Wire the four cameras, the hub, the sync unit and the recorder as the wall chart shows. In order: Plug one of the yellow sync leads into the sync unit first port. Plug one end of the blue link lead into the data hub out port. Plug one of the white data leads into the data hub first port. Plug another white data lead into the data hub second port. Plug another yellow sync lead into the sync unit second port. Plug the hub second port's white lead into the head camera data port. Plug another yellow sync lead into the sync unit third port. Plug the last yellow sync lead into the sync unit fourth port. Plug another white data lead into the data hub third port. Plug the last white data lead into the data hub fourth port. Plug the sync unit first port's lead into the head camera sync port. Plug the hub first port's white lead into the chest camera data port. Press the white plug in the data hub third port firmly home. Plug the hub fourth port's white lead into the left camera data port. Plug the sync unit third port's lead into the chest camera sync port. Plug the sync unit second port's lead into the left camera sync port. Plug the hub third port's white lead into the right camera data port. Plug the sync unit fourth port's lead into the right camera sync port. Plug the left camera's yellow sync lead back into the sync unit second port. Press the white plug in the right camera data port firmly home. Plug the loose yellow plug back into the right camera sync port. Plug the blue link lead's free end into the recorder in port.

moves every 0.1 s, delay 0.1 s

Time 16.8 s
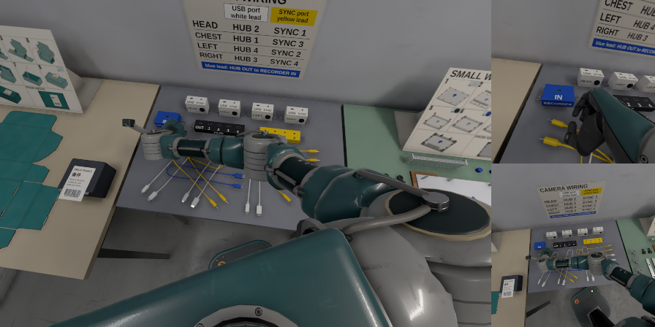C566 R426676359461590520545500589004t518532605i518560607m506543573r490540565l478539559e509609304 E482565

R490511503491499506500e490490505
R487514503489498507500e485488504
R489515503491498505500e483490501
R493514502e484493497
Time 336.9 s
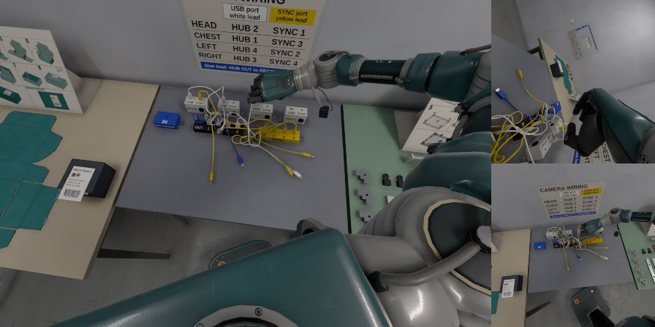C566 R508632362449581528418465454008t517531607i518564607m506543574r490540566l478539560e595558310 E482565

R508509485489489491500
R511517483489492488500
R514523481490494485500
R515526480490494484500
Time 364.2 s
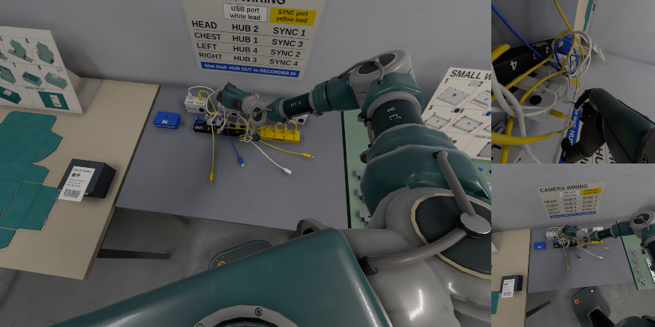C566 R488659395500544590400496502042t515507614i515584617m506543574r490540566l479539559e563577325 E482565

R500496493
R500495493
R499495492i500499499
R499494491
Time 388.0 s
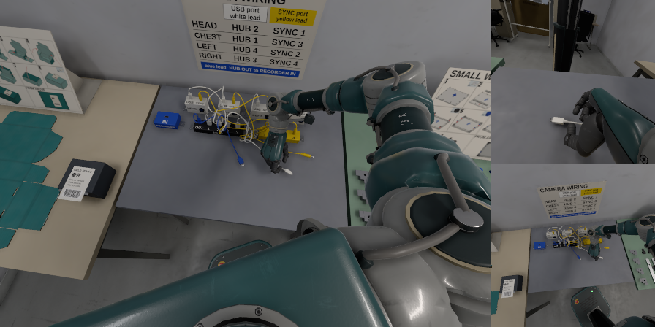C566 R533678328533592479447500415008t517531607i518564608m506544574r490540566l479539560e570580322 E482565

R508507493505493509500
R505509495503496505500
R503510497
R501510498
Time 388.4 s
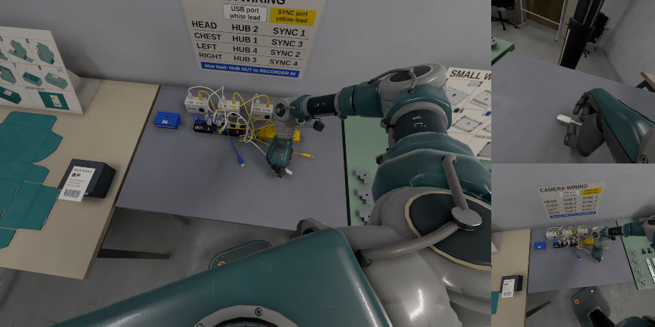C566 R535681326523597488456500410008t517531607i518564608m506544574r490540566l479539560e576579319 E482565

R500509499500500500500
R499506499
R500504498
hold
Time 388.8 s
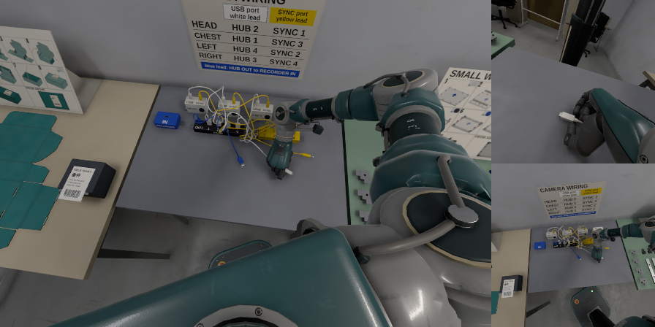C566 R536685326523597488456500410008t517531607i518564608m506544574r490540566l479539560e574581319 E482565

hold
R499499499t500503500i500497500
Rt500505500i500495500
hold
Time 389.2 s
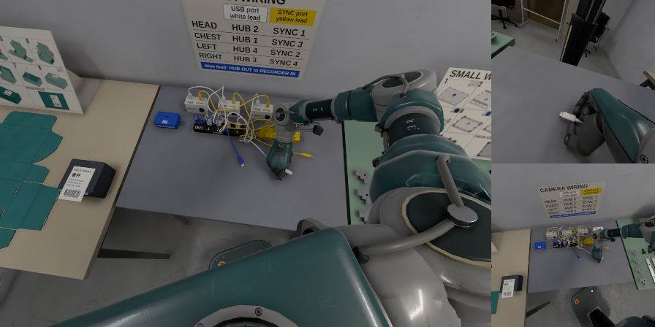C566 R536686326523597488456500410006t517532607i518563608m506543574r490540566l479539560e574582319 E482565

Ri500495500
Rt500497499i500499499
Rt501500498i501497498m500500499r500500499l500500499
Rt501504497i501495497m500500497r500500497l500500497
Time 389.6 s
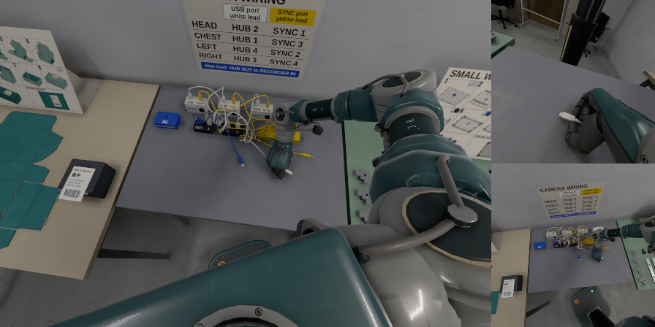C566 R536686326523597488456500410003t517534607i518560608m506543574r490540566l479539560e574582319 E482565

Rt501507497i501493497l501500497
Rt501507497i501493497m500500497r500500497
Rm500500497r500500497l501501498
Ri501493497m500500497l501500498
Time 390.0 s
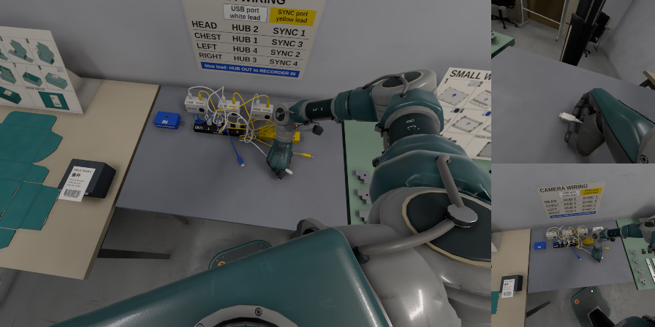C566 R536686326523597488456500410002t518534606i518558607m506544571r490540563l479539557e574582319 E482565

Rt500507497m500500497r500500497l500500498
Rm500500497r500500497l500500498
Rt501509496i502491495m500500497l500500498
R499498499t502514493i503486492m500500497r500501498l500501498
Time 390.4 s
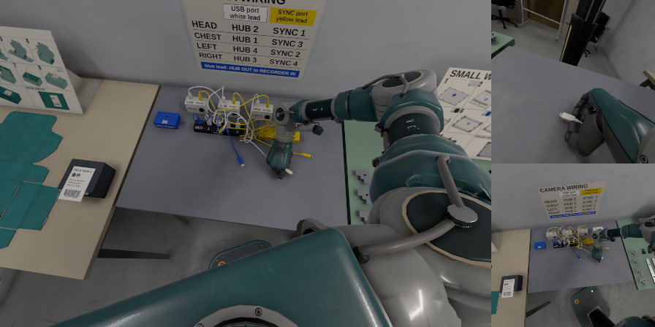C566 R536685326523597488456500410002t518534606i518558608m506544567r490540559l479540554e574582319 E482565

R499495499t502516491i504485491l500501498
R499491500t501517490i503484490m500501498r499501498
R499487500501500501500l500501499
R498481501501501502500r499501499l500501499
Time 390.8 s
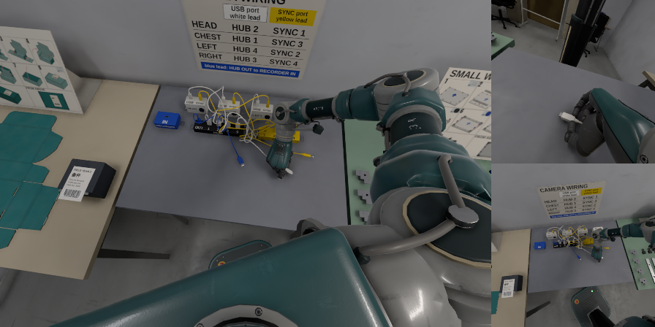C566 R536684326523597488456500410002t518534606i518558608m506544564r490541557l479541552e575580319 E482565

R498476502502503503500m500501499
R499474503503506505500
R501474504504508508500r500501499
R502476505506511510500
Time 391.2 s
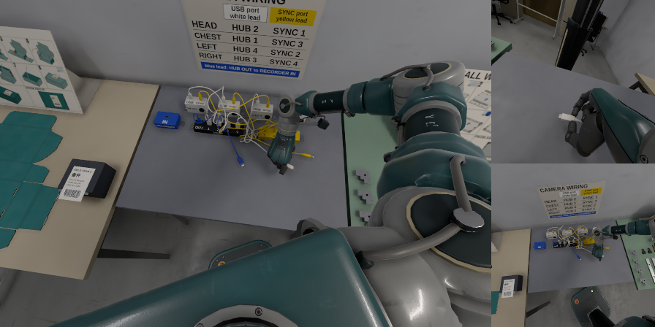C566 R535674327517598491451500413002t517535606i519558608m506545563r490542556l478542551e584573316 E482565

R503479505507512511500
R502484506509513512500
R502489506509513512500
R503494507510514511500
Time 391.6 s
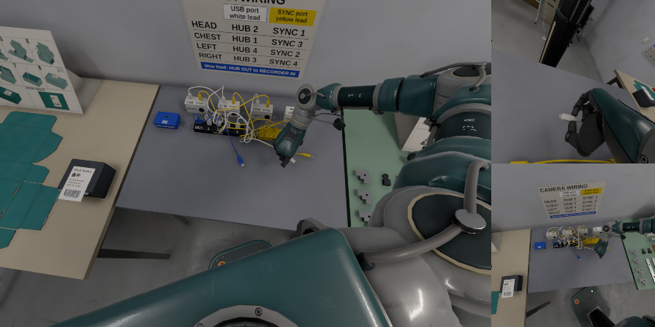C566 R535666331500600500436501423002t517535606i519558608m506545563r490543556l478542551e596568307 E482565

R503496507510514511500
R503497508511513510500
R503496510512513510500
R503494511512513509500
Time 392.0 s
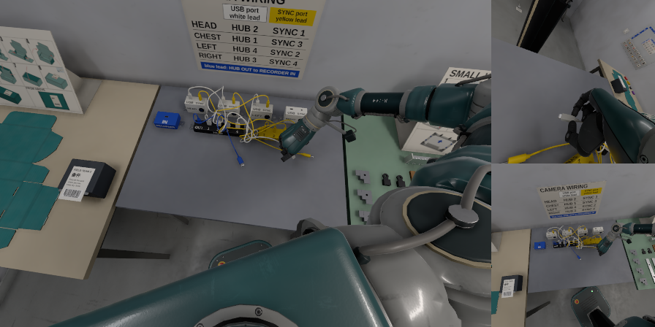C566 R536665335487598516423501436002t517535606i519558608m506545563r490543556l478542551e603566299 E482565

R504491512512513509500
R503488513513513508500
R503487513513514508500
R503487513514514507500
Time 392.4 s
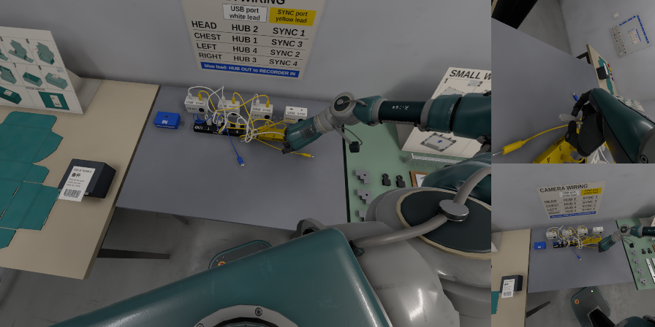C566 R537662341481592533413500450002t517535606i519558608m506545563r490543556l478542551e607564293 E482565

R503488512514513506500
R502487513514513506500
R502487514514513505500
R504489514513512504500
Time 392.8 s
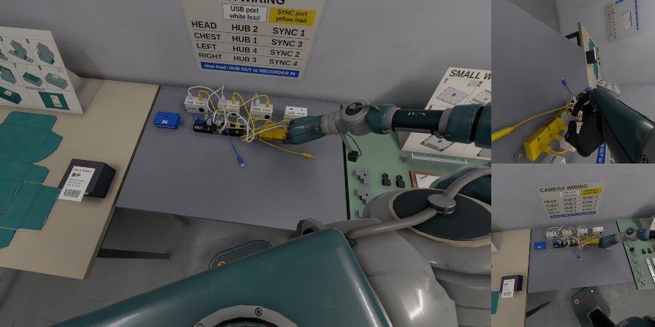C566 R539656348482581556405500470002t517535606i519558608m506545563r490543556l478542551e612561286 E482565

R504491514512510503500
R504492516511509502500
R504493519511509501500e502512491
R505493522511510501500e501517490
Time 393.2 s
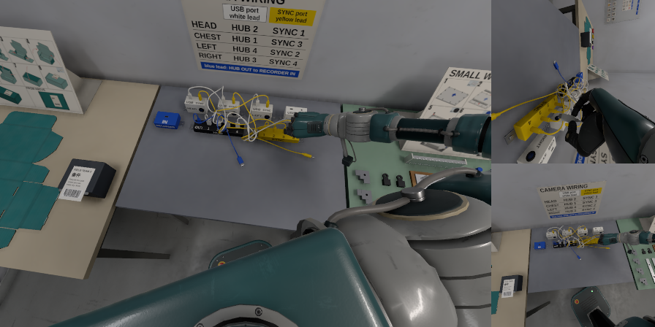C566 R541652356489570571401500484002t517535606i519558608m506545563r490543556l478542551e613564282 E482565

R507494527512511501500
R509494534513511501500
R510497538512511500500
R507500541511509500500
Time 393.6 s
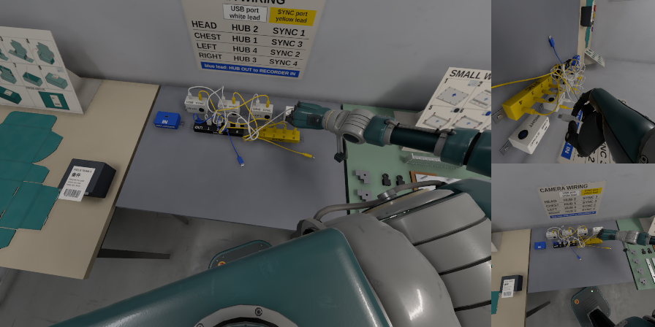C566 R544650366498560580400500497002t517535606i519558608m506545563r490543556l478542551e613573278 E482565

R502506539508507500500
R497510535505504500500
R494514526
R493516517
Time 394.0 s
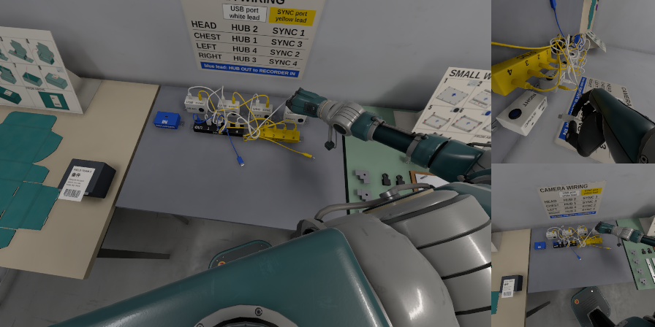C566 R546653384507550586400500507002t517535606i519558608m506545563r490543556l478542551e605587283 E482565

R493516509
R494513503
R495509501
R497506500
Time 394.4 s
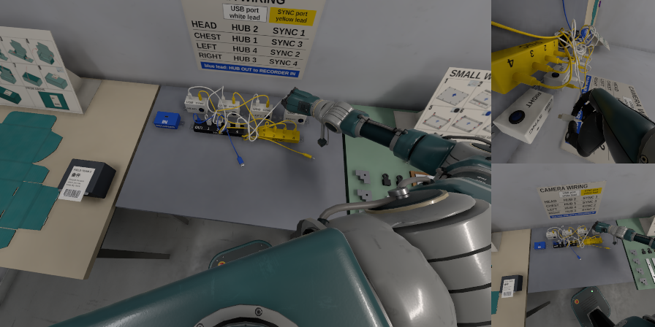C566 R544659388507550586400500507002t517535606i519558608m506545563r490543556l478542551e601591286 E482565

hold
hold
R499499499
hold
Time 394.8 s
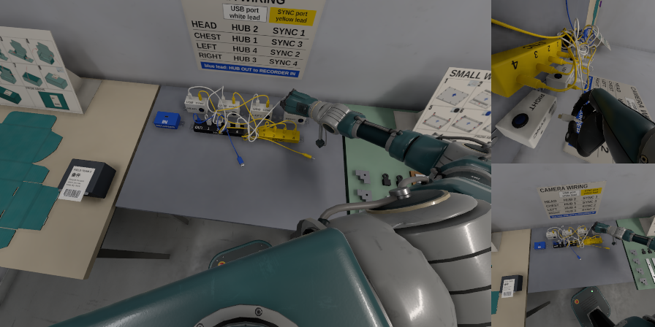C566 R544661388507550586400500507002t517535606i519558608m506545563r490543556l478542551e600592286 E482565

hold
hold
R499500497500501502500
R500502497500502505500
R500505496500502506500
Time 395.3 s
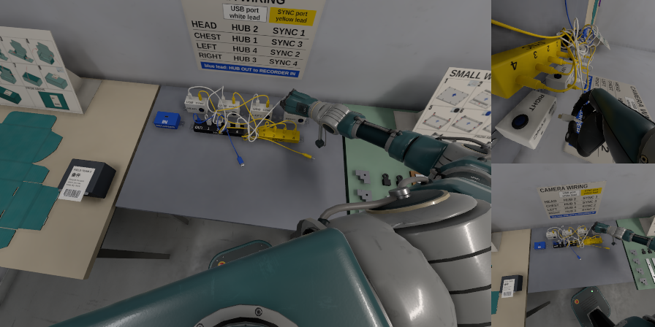C566 R543661388506550586400498508002t517535606i519558608m506545563r490543556l478542551e600592286 E482565

R500507496500502506500
R500508497
R500507498
R500506499
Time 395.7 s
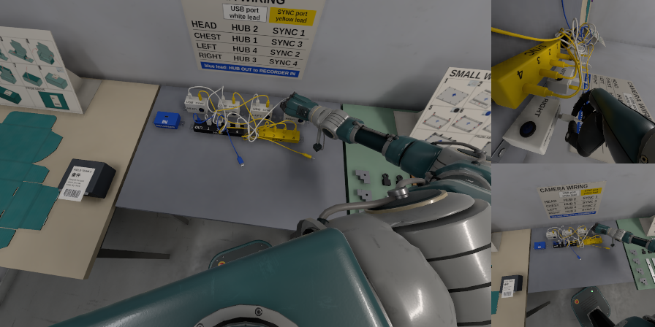C566 R544664388505550586401492510002t517535606i519558608m506545563r490543556l478542551e599594285 E482565

R500507498
R500507498500500500500
R500507498
hold
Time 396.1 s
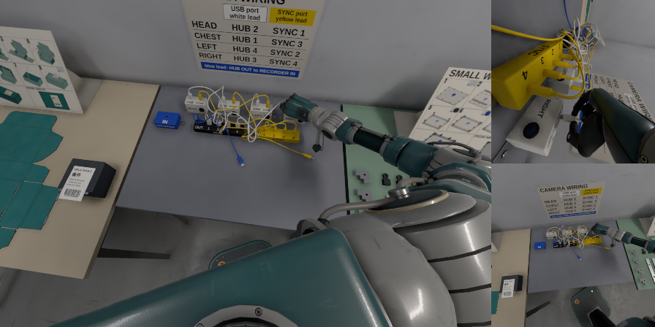C566 R544665388504550587401491510002t515535605i519558608m506545563r490543556l478542551e598595286 E482565

hold
hold
R498504498500500500500
R496504499
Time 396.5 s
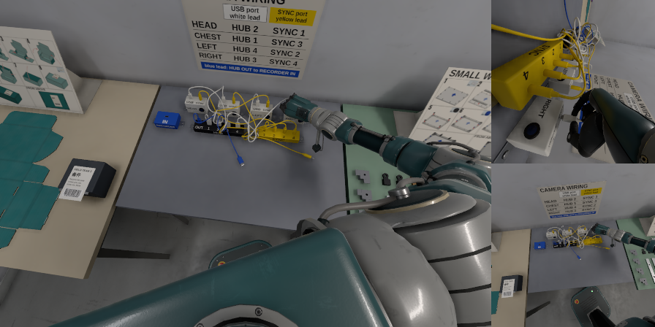C566 R544666388504550587401491510002t514535605i519558608m506545563r490543556l478542551e598595286 E482565

R495504499500500501500
R494504499
R495504499500500501500
R497504499
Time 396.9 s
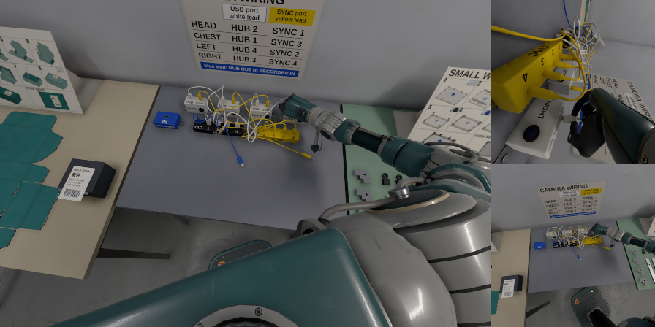C566 R542666389504550587401490510002t513535605i519559609m506545563r490543556l478542551e597596287 E482565

R501504498t507516492i502482488
R504504497
R504504497
hold
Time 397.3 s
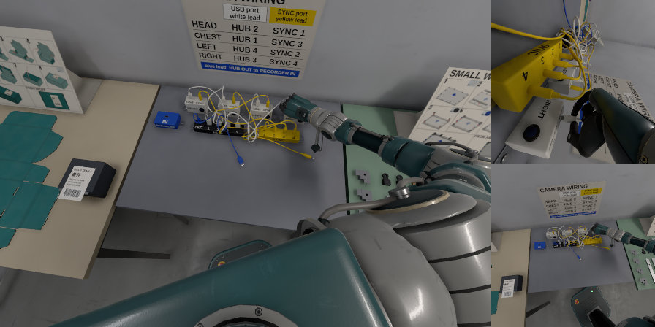C566 R544666389504549587401489510002t514535605i520558609m506545563r490543556l478542551e598596286 E482565

R500505498499500500500
hold
hold
R500504497t504513494i501487492
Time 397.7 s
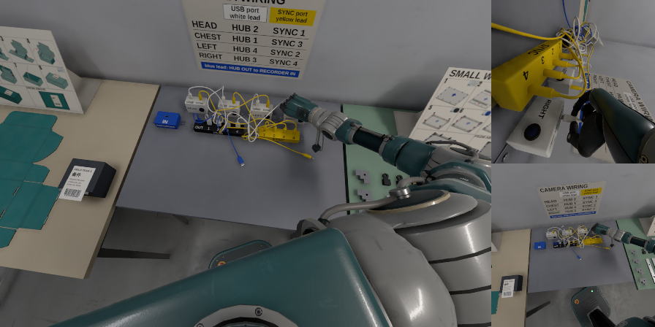C566 R544666389503550587401489510002t514535605i520558609m506545563r490543556l478542551e598595287 E482565

R500502497t501504498i500495497
R500501497t500499500i499500500
R500500498t500498500i499501500
R500495499500500498500t500497501i500502500
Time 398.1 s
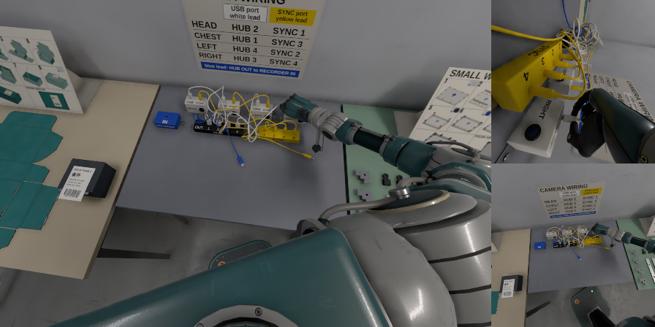C566 R544666388503550586401489510002t514535605i520559609m506545563r490543556l478542551e598595286 E482565

R500491500500500497500t500497500i500503500
R499489501500500496500
R498490501500500496500t500500499
R498492500t500501500
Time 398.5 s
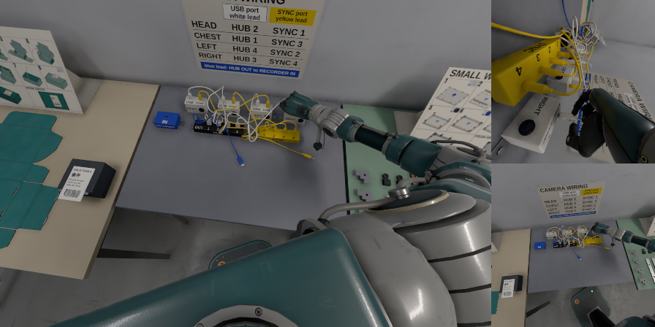C566 R544663389506550586401494510007t514532605i520562609m506545563r490543556l478542551e599594286 E482565

Rt501501500i499501499m500499505r500500503l500499503
Rt502500501m500498508r500499504
Rt503502501i499496499m500499511r500498510l501498508
Rt503504501i500495500
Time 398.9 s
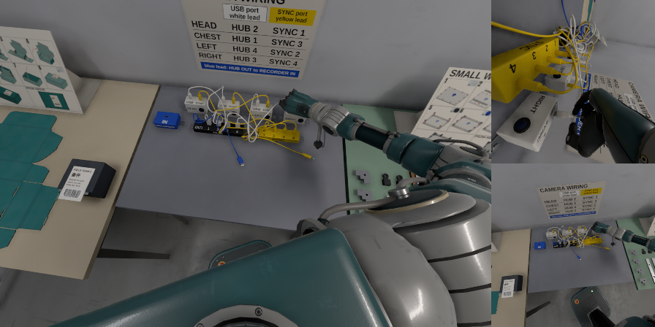C566 R544662389506551586401494510006t515532606i519563608m506544569r490542559l478541554e599593286 E482565

Ri500495500m500500504l501499505
R499500499t501503500i501495500
Ri500495500
Rt500501500i500497500
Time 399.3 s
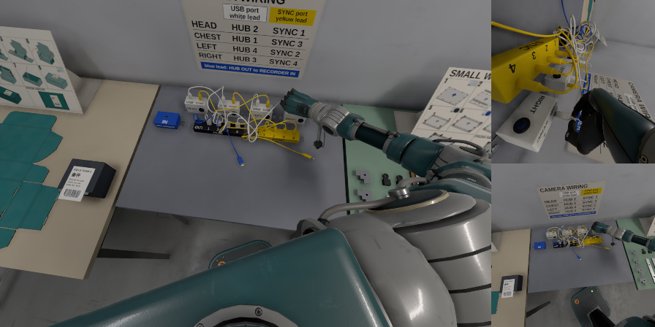C566 R544662389506550586401494510000t518537606i519556608m506543575r490540566l479539560e599593286 E482565

Rt500502500i500501500
Rt500500499i501497498m500500499r500500499
Rt500504497i501493496m500500497r500500497l500500498
Rt500505497i501491496
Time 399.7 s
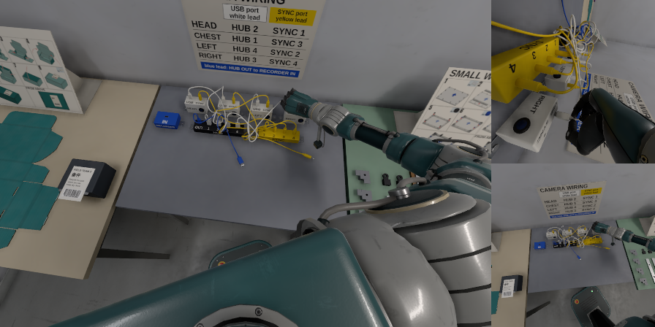C566 R544662389506550586401494510000t518537606i519554608m506543573r490541565l479539559e599593286 E482565

Rm500500497r500500497l501500497
Rt501506497m500500497r500500497
Rm500500497l501501497
Ri502493497m500500497r500500497
R499500498t501507497i502493496m500500497l500500498
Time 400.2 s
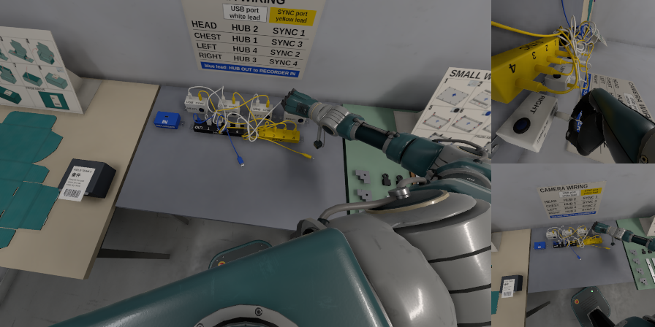C566 R544662389506550586401494510000t518537606i519553608m507544568r490540561l479540555e599593286 E482565

R500502498m500500497r500501497l500500498
R500505497t501508496i500492495m500500497l500500498
R501508496t501509495i499491494m500500497r500501497l500501498
R502511495i498491495m500501498l500501498
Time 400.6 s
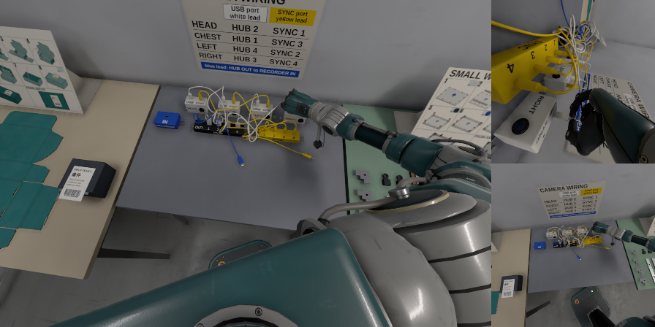C566 R543662390505550587401493510000t518538605i524552607m507544565r490541558l479540553e599594286 E482565

R503514495m500501498r500501498
R503513496l500501499
R502513497
R501512497
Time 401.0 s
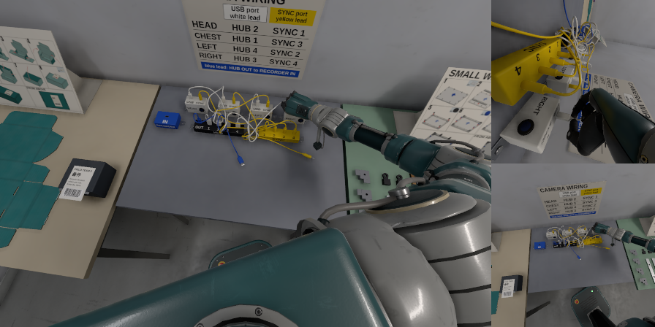C566 R544663389505550587401493510000t516538605i520553607m507545563r490542556l478542551e599594287 E482565

hold
hold
hold
R501511496t502506497i501493496m500500501
R501510496t502500501i500501499m500499505r500499504l501498502
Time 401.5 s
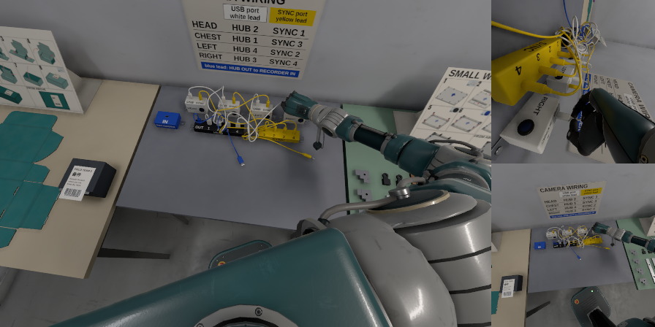C566 R544663390505550587401493510000t516538605i520553607m507545563r490542556l478542551e599595287 E482565

R501508496t501493503i498510501m500501507r500498508l500499504
R501506497t502497502i499505501m499499509l500498505
R500502497t501491501i498510501m499500509
R499498497t501489500i498515501m500499506r500500502l500500502
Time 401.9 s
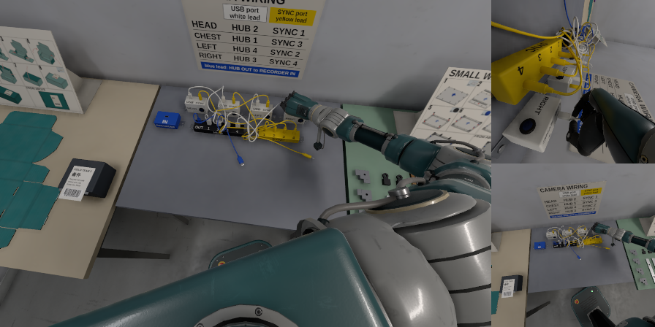C566 R544664389506550586401494510002t517535606i518559607m507544570r490540563l478540555e599594286 E482565

R498496497t499486500i497522500m500500503r500500502l501500502
R498492498t498484503i497525502m501500500
R499492497t496485509i497525507m500500499l500500502
R499493497i498520507l500500502
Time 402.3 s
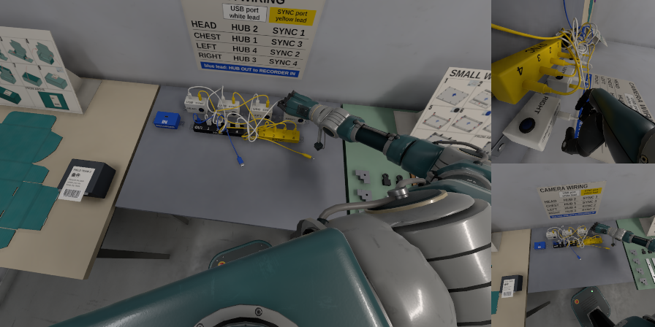C566 R544662388506551586401494510031t516517608i515584609m507544576r490540566l479539558e600593285 E482565

R499495497i499512505
R499495497i500503503
R498494496t501499501i500498503
R498495495i501494502
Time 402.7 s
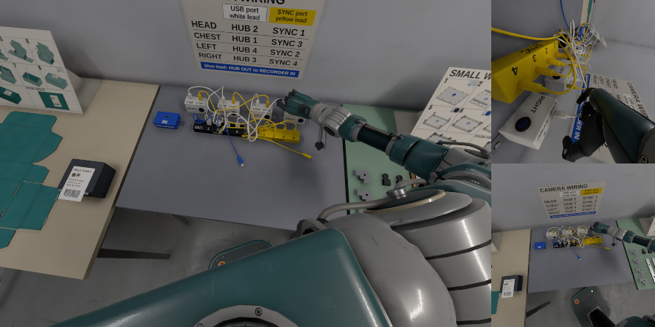C566 R544661387506550586401494510046t513510615i514598617m506543575r490540566l479539560e601593284 E482565

R499496494t501500500i500493501
R499495494i501493500
R498495493i500494499
R498495492i500495499
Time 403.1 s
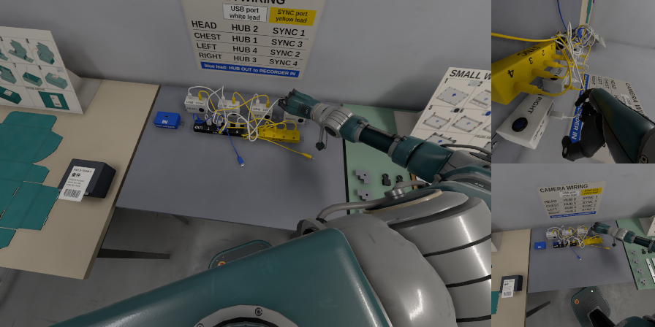C566 R544659385506550586401494510042t515510616i515589618m506543575r490540566l479539560e602593281 E482565

R498495491i500496499
R499493489t500502496i500496496
R498491486t502508491i501492490
R498489484t502511491i501490491
